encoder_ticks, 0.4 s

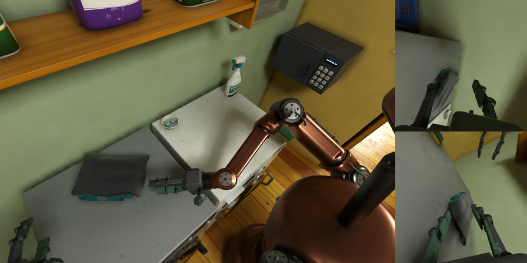R joints 133 21 -101 103 20 -45 27, 606 376 111, 60 73 -33, 25 22 94, 60. L joints 61 121 -58 64 -17 53 -147, 655 725 229, 84 -13 -52, 52 -8 85, 69. Torso joints 156. Camera 330 475 842, 42 -43 -80, -65 -76 7
3560,2282,896,3218,2276,1535,2361,60,2745,3422,1385,2778,1853,2647,376,69,156

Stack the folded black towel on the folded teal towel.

3574,2284,897,3225,2299,1537,2354,60,2743,3424,1386,2775,1851,2653,380,69,156
